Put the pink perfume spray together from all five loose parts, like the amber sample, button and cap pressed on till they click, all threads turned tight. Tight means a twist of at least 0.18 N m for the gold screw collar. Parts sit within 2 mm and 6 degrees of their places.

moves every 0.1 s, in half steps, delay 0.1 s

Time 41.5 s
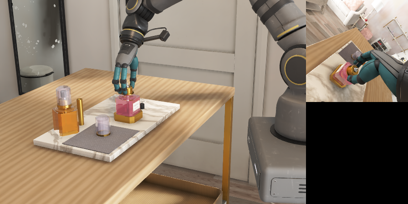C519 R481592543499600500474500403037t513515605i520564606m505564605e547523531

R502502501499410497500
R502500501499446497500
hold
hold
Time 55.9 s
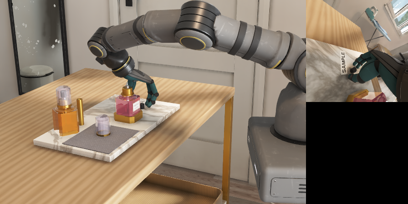C519 R489610563500600500593500536023t513521604i520556605m506557605e522544500

Rt500504500i500495500m500495500
Rt500504500i500495500m500495500
Rt500504500i500495500m500495500
Rt500504500i500495500m500495500
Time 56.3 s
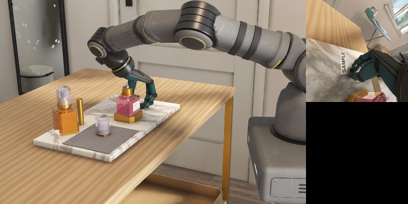C519 R489610562500600500593500536014t513525604i520551605m506551605e522544500

Rt499500500i500494500m500495500
Rt500502499i499498499m500499499
Rt500505499
Rt501508498i499499499m500498499
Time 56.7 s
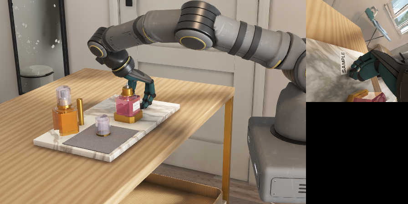C519 R489610562500600500593500536010t513525605i520547606m506548605e522544500

hold
Rt501506499i500497499
hold
hold
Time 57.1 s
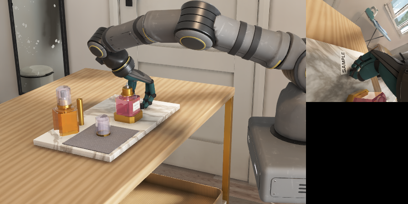C519 R489610562500600500593500536009t513527605i520548605m506549606e522544500

R500482500500494500500
R498460499500484500500
R495426492500460500500
R492398483500436500500
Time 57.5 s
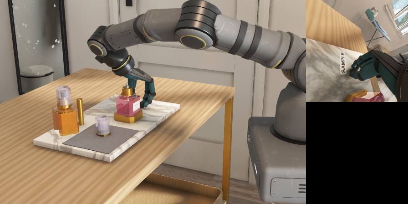C519 R489607562500600500592500540009t513527605i520548605m506549606e523541498

R485380464500414500500
R477374446500404500500
R469384429500400500500
R465402419500404500500e589420437
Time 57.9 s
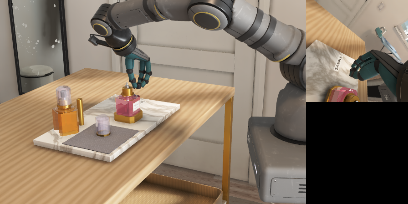C519 R486589557500600500565500576009t513527605i520548605m506549606e534525487

R467428425501420498500e574440454
R473452438501440498500
R481472462501464498500
R490486482500482500500
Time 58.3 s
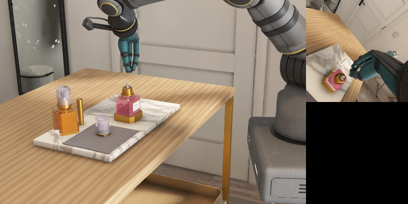C519 R482578546500600500531500595009t513527605i520548605m506549606e543518481

hold
hold
hold
R497520501499500494500
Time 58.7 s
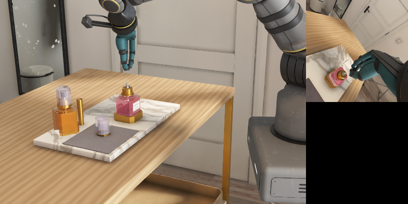C519 R481576544500600500523500597009t513527605i520548605m506549606e546516481

R496538502496500491500
R496548502
R498544503
R499534502
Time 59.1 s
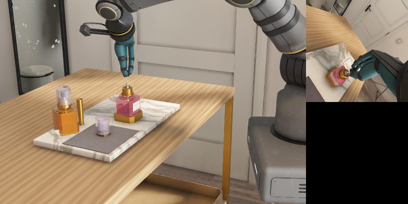C519 R480581544504600499523500597009t513527605i520548605m506549606e543518481

R502524501
R500518500
R500514500
hold
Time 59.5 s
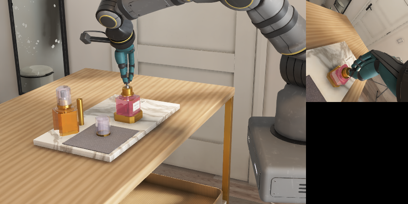C519 R481585544504600499523500597009t513527605i520548605m506549606e542520480

hold
hold
hold
Rt501504499i499498500
Rt500501500i500499500m500499500
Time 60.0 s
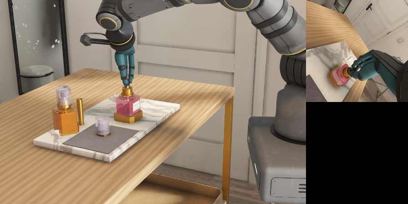C519 R481586544504600499523500597009t513527605i520548605m506549606e541520480

Rt500499500i500501500m500501500
Rt500499500m500502500
Rt500498500i500502500m500502500
Rt500497500i500503500m500503500
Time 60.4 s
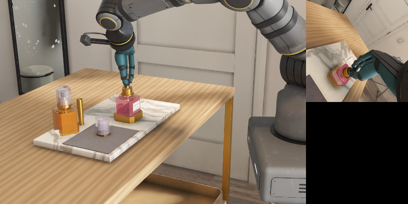C519 R481586544504600499523500597012t513526605i521550606m506550606e541520480

Rt500496500i500505500m500506500
Rt500498500m500505500
Rm500503500
Rt500501500
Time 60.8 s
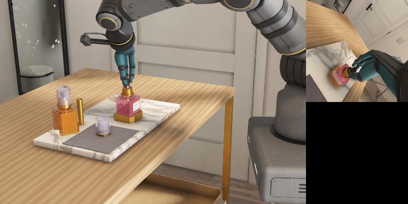C519 R480586544504600499523500597019t513523605i521554606m506555606e541520480

R501498503m500499499
R501490503
R500482500
R500476496501500503500i499500500
R503478488502500504500
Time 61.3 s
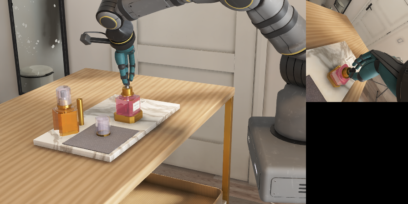C519 R481585544504600499523500597019t513523605i521555606m506555605e542519480

R504484479503500507500
R505492473503500507500
R504502479501500506500
R503510488
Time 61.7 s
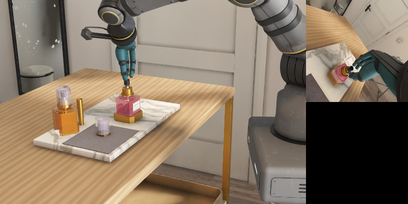C519 R481582540501600500523500597019t513523605i520555606m506555605e545517478

R500514496
R500514500
R500514500
R500514500
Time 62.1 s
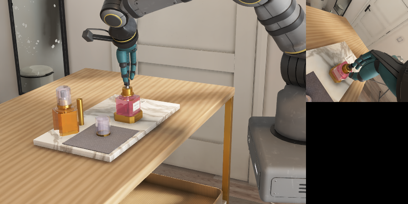C519 R481584539500600501523500597019t513523605i520555606m506555605e545517478

hold
R498510499i501501500
R498496499
R498484499
R498482499
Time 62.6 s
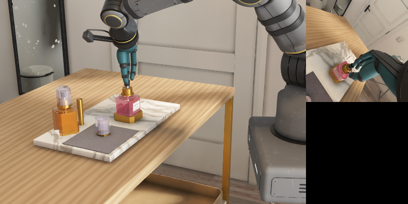C519 R481584539500600501523499597019t513523605i520555605m506555605e545517478

hold
hold
hold
R499498502
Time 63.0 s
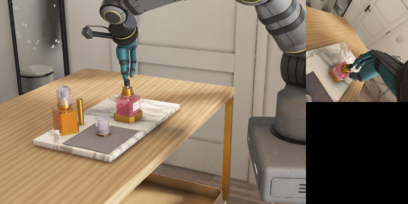C519 R481582539500600500523500597019t513523605i520555605m506555605e546517478

hold
R500492500t500495499i500505500m500505500
R499482497501500503500t500490499i500510500m500511500
R494478482501498510500t500486500i499513500m499514500
R487480461503496521500
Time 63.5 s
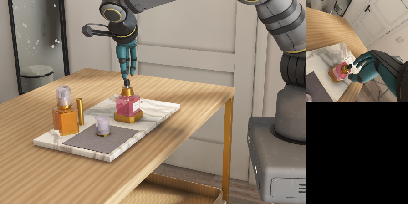C519 R481580539499600500523500597032t513517604i521562605m506562605e546516478

R477492439504494531500
R473506422507494538500i500502500m500502500
R470522415508494540500
R472540416509494543500
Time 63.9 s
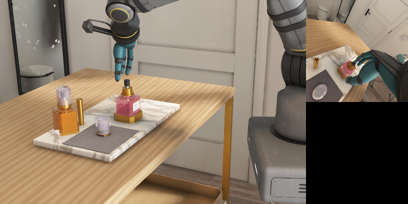C519 R478579530483599503520501598048t513509605i520569605m505570605e552514475

R475554428509494543500
R481566443507494542500
R488566462508494536500
R495558478505496529500
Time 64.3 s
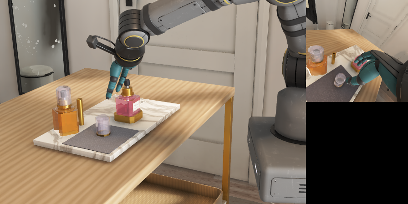C519 R473588518459591506516501599048t513509605i520569605m505570605e558517464

R499542490504498519500
R500524496
R500512500
hold
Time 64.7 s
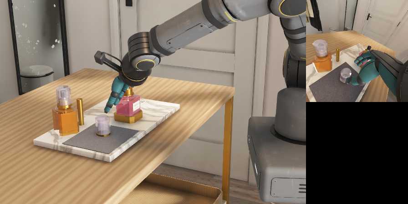C519 R472594516451587508516500599048t513509605i520569605m505570605e559520459

hold
hold
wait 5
R491516504
R482532506499498502500
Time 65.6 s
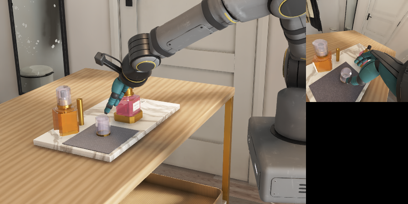C519 R472594516451587508516500599048t513509605i520569605m505570605e558520459

R474544507
R474544507
R478536505500500500500
R483528504
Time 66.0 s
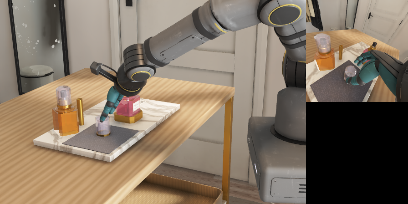C519 R469600517451587507515500599048t513509605i520569605m505570605e554524459

hold
hold
hold
Rt500502500i500497500m500497500
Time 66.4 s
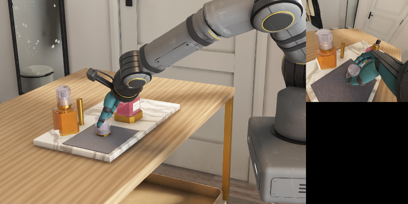C519 R467603517451587507515500599048t513509605i520569605m505570605e551526458

Rt500505500i500495500m500495500
hold
Rt500505500i500495500m500495500
Rt500504500i500495500m500495500
Rt500504500i500495500m500495500
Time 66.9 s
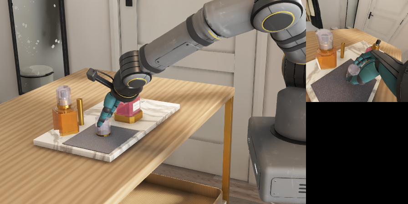C519 R467603517451587507515500599039t513513605i520564605m505565605e551526458

Rt500505500i500495500m500495500
Rt500502500i500495500m500495500
Rt500505499i500497499m500498499
Rt501516496i499493498m500494498
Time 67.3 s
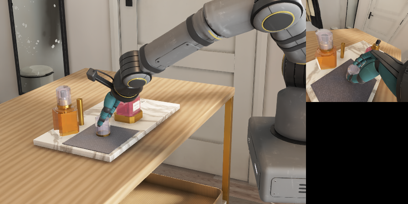C519 R467603517451587507515500599031t513515605i520559606m505559606e551526459

Rt502526492i499489497m500491496
Rt502528491i498487497m500489496
Rt502527491i498486496m500487495
Ri498485496
